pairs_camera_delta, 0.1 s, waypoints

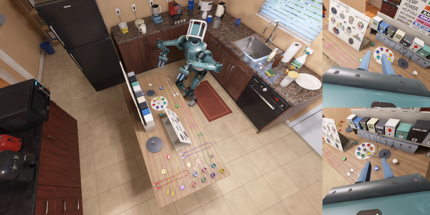R -11 -521 1763, -35 93 11, -88 -37 31, 31. L 203 -325 1578, -55 83 10, -74 -54 40, 31. Base. Camera 1508, -8 -53 -84

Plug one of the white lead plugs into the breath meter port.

R: position x=+42 y=+76 z=-21 rotation rx=+2.9 ry=-6.6 rz=-13.8 | L: position x=+20 y=+26 z=-6 rotation rx=+1.1 ry=-2.5 rz=-6.6 | base forward=+0 left=+0 turn_left=+0.0
